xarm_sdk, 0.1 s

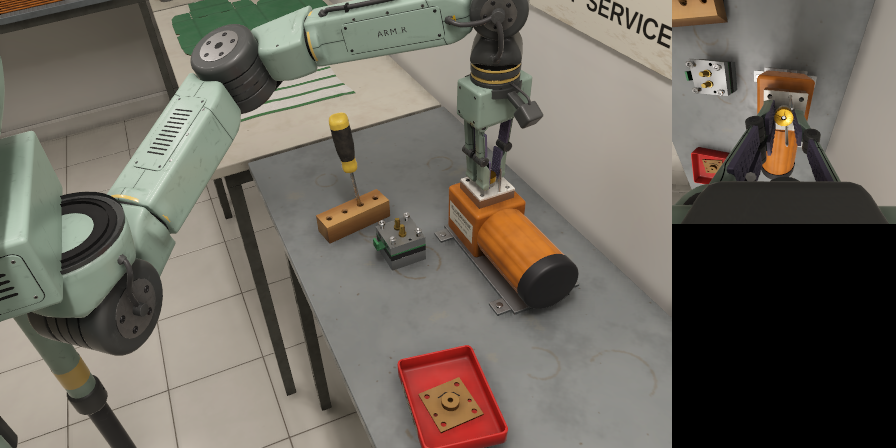R 778 69 136, 0 1 -100, 100 8 0, 22. Base. Camera 375 -552 665, 19 74 -64, 93 -34 -11
arm.set_servo_cartesian([778.0, 69.1, 135.5, 180.0, -0.4, 94.9])
arm.set_gripper_position(159)
base.move(0.0, 0.0, 0.0)

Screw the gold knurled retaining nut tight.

arm.set_servo_cartesian([778.2, 69.2, 134.6, 180.0, -0.4, 69.5])
arm.set_gripper_position(101)
base.move(0.1, 0.0, 0.0)
